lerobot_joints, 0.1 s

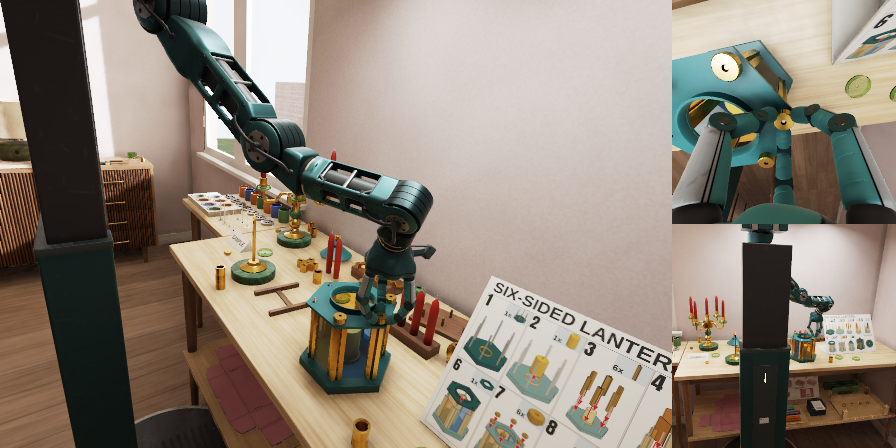R joints 65 43 42 35 -103 65, 335 -419 172, -2 -2 -100, -62 -79 2, 19, tips 0 -18 151, 15 9 151, -16 9 152. Torso joints 832. Base. Camera -101 -814 544, 58 75 -33, 81 -58 9
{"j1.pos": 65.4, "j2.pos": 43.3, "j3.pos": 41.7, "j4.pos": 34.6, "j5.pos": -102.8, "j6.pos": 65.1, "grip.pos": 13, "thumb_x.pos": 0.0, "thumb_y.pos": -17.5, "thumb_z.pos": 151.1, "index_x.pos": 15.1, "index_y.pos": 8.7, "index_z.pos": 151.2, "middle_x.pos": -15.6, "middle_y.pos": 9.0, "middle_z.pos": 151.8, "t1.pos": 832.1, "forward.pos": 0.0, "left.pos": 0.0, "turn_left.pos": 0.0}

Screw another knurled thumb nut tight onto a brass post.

{"j1.pos": 66.9, "j2.pos": 34.4, "j3.pos": 58.8, "j4.pos": 39.8, "j5.pos": -92.9, "j6.pos": 91.2, "grip.pos": 3, "thumb_x.pos": 0.0, "thumb_y.pos": -4.7, "thumb_z.pos": 145.2, "index_x.pos": -1.7, "index_y.pos": -1.2, "index_z.pos": 141.3, "middle_x.pos": 3.1, "middle_y.pos": -1.8, "middle_z.pos": 140.8, "t1.pos": 832.2, "forward.pos": 0.0, "left.pos": 0.0, "turn_left.pos": 0.0}
